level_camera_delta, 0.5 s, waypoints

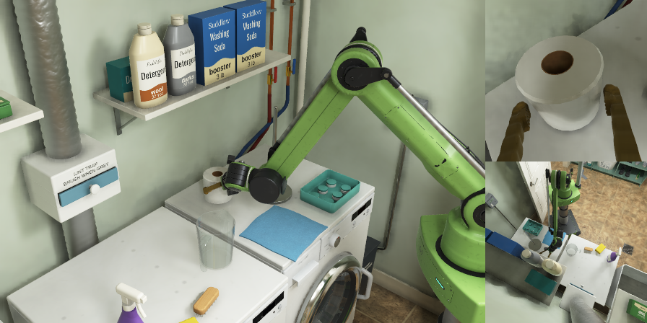R -75 1012 1545, -25 64 73, 94 0 33, 96. Camera 1076, 0 50 86, 100 0 0

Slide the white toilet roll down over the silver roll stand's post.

R497500501500507500500
